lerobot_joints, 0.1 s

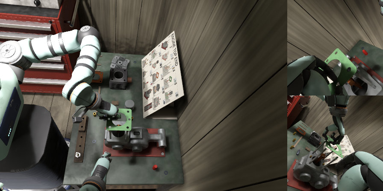R joints 59 41 8 112 136 -133 39, 475 -185 1081, 8 20 -98, 36 91 21, 50, tips 13 -3 105, 13 82 105, 5 36 62. L joints 107 42 -64 112 109 -122 133, 482 4 1053, 2 0 -100, -100 0 -2, 6, tips 15 -25 90, 15 -51 92, 5 -37 57. Torso joints 190. Base. Camera 512 -331 1797, 12 51 -85, 99 -2 13
{"right_j1.pos": 59.1, "right_j2.pos": 41.1, "right_j3.pos": 7.7, "right_j4.pos": 111.5, "right_j5.pos": 136.3, "right_j6.pos": -133.2, "right_j7.pos": 38.5, "right_grip.pos": 62, "right_thumb_x.pos": 12.9, "right_thumb_y.pos": -3.3, "right_thumb_z.pos": 104.7, "right_index_x.pos": 12.8, "right_index_y.pos": 81.5, "right_index_z.pos": 105.1, "right_middle_x.pos": 5.4, "right_middle_y.pos": 36.3, "right_middle_z.pos": 62.3, "left_j1.pos": 107.1, "left_j2.pos": 41.7, "left_j3.pos": -64.3, "left_j4.pos": 112.4, "left_j5.pos": 109.3, "left_j6.pos": -122.3, "left_j7.pos": 132.5, "left_grip.pos": 8, "left_thumb_x.pos": 14.7, "left_thumb_y.pos": -24.8, "left_thumb_z.pos": 90.4, "left_index_x.pos": 15.1, "left_index_y.pos": -51.0, "left_index_z.pos": 91.8, "left_middle_x.pos": 5.1, "left_middle_y.pos": -36.8, "left_middle_z.pos": 57.0, "t1.pos": 190.2, "forward.pos": 0.0, "left.pos": 0.0, "turn_left.pos": 0.0}

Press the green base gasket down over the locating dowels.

{"right_j1.pos": 59.1, "right_j2.pos": 41.1, "right_j3.pos": 7.7, "right_j4.pos": 111.5, "right_j5.pos": 136.3, "right_j6.pos": -133.2, "right_j7.pos": 38.5, "right_grip.pos": 61, "right_thumb_x.pos": 12.8, "right_thumb_y.pos": -2.4, "right_thumb_z.pos": 104.7, "right_index_x.pos": 12.8, "right_index_y.pos": 81.7, "right_index_z.pos": 105.0, "right_middle_x.pos": 5.4, "right_middle_y.pos": 36.3, "right_middle_z.pos": 62.4, "left_j1.pos": 106.6, "left_j2.pos": 41.6, "left_j3.pos": -64.6, "left_j4.pos": 112.2, "left_j5.pos": 109.0, "left_j6.pos": -122.0, "left_j7.pos": 132.8, "left_grip.pos": 0, "left_thumb_x.pos": 15.2, "left_thumb_y.pos": -28.2, "left_thumb_z.pos": 88.5, "left_index_x.pos": 15.9, "left_index_y.pos": -46.4, "left_index_z.pos": 89.7, "left_middle_x.pos": 5.1, "left_middle_y.pos": -36.8, "left_middle_z.pos": 57.2, "t1.pos": 190.2, "forward.pos": -0.1, "left.pos": 0.1, "turn_left.pos": 0.0}
